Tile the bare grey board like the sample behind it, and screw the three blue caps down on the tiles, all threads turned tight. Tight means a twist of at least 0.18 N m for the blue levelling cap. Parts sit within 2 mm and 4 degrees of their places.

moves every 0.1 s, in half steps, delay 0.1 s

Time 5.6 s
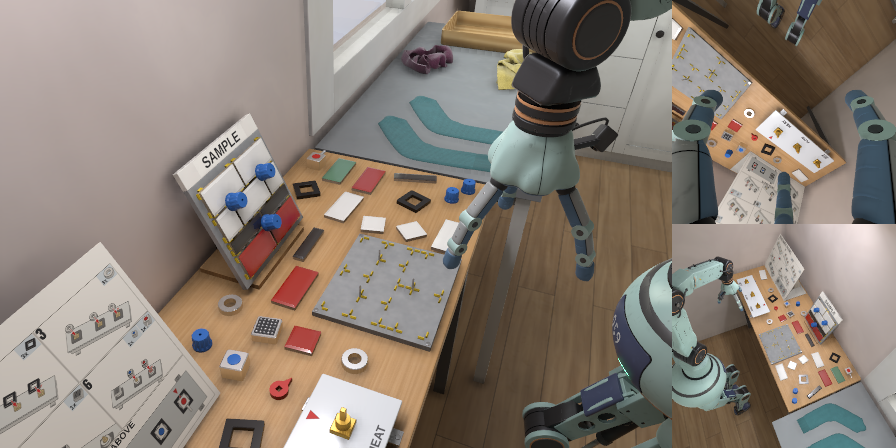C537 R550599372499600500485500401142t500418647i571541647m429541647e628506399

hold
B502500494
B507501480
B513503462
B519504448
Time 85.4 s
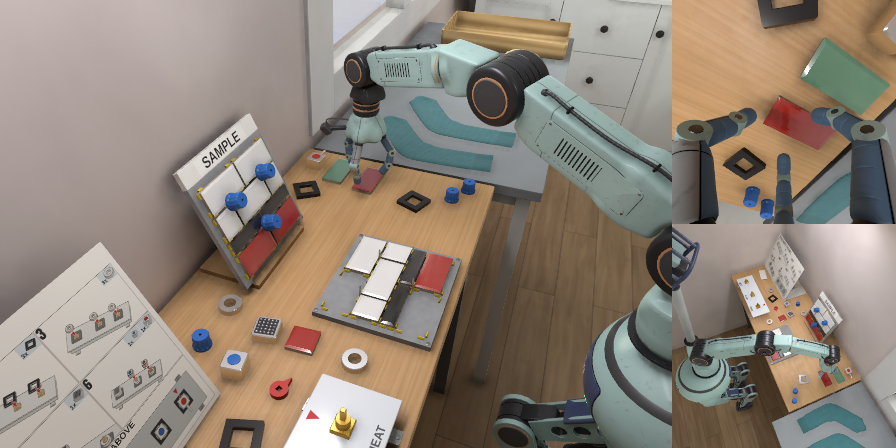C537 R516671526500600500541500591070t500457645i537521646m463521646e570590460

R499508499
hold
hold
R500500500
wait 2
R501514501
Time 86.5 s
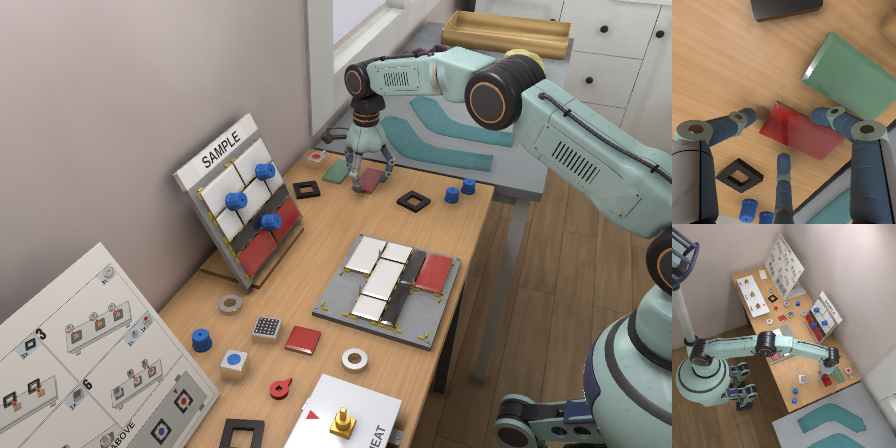C537 R516677526500600500542500591070t500457645i537521646m463521646e569593461

R500512500t500502498i498499498m502499498
R500508500t500504499i495497499m505498499
R500508500t500508498i490495498m510495498
R500510500t500510498i487492497m513493497
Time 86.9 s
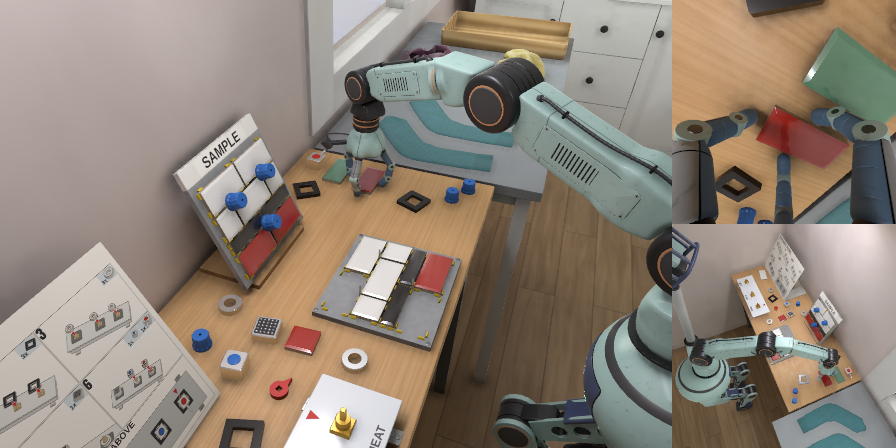C537 R516680527500600500542500591067t500459644i536521644m464521644e569594461

Rt500506499i492495498m508495498
R499510499t500504499i492496498m509495498
Rt500503499i491496498m510495498
hold
hold
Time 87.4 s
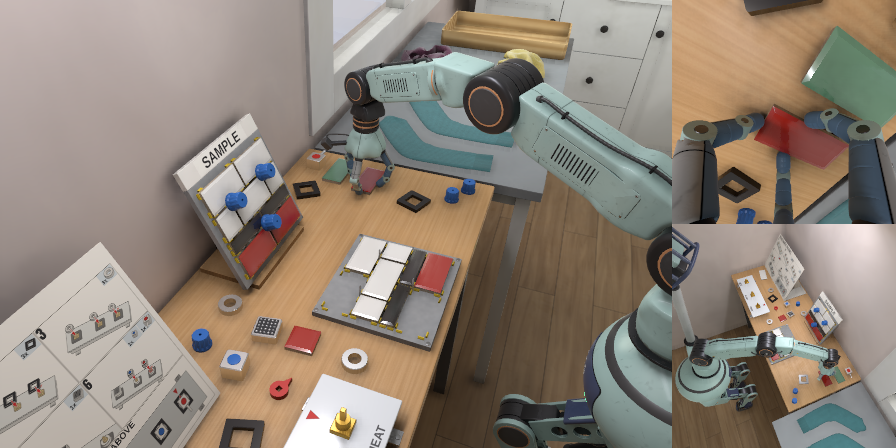C537 R516680527501600501542499591053t500467643i530516643m469517643e569595461

Rm509496498
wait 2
R500504497
R500500497
R499490499
R500478497m510497498
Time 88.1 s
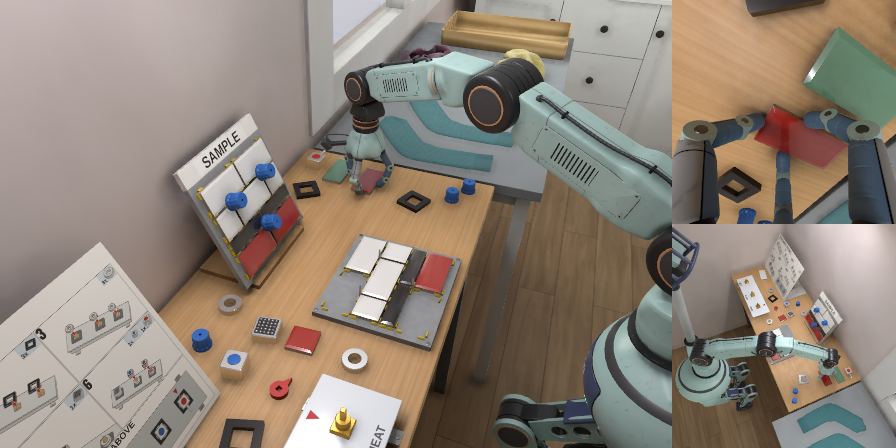C537 R516680526501600500542500591053t500467643i530516643m469517643e569594461

R501466496
R503460489
R505462469i491498497
R509466447m509497497
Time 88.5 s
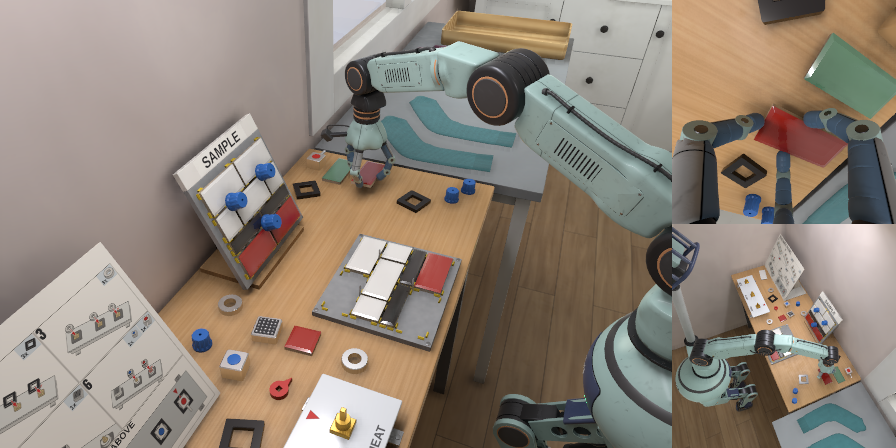C537 R516673524500600500542500591053t500467643i531516643m469517644e569590460

R513474423
R514482405500498500500
R514492396
R516498394
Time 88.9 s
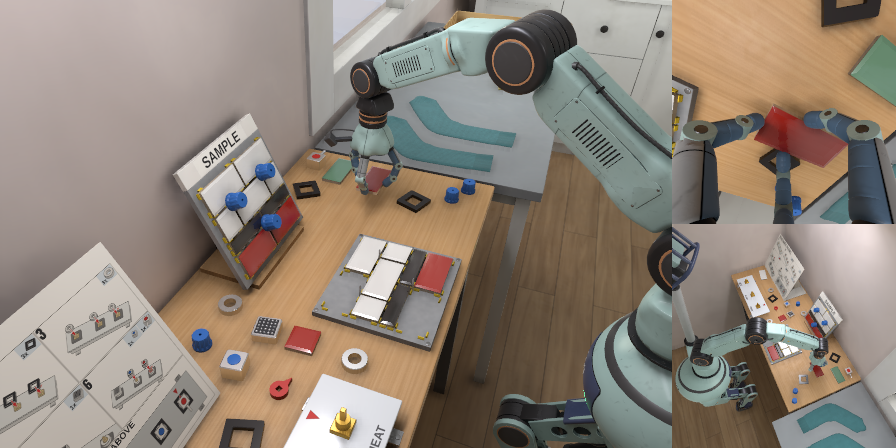C537 R519668507500600500541500591053t500467643i530516643m469517644e572572449

R518500395
R516498394
R516498394
R516500394499498499500
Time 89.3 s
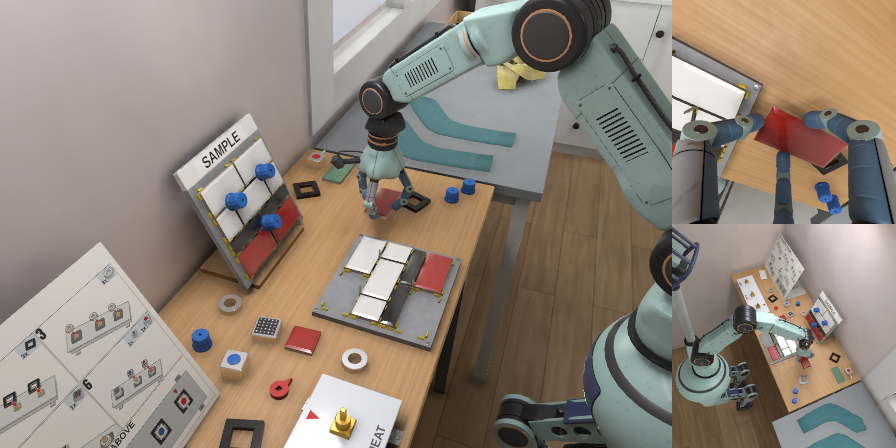C537 R522668483500600500541500591053t500467643i530516643m469517644e575558436

R516500394
R516500396
R516500396
R516500394
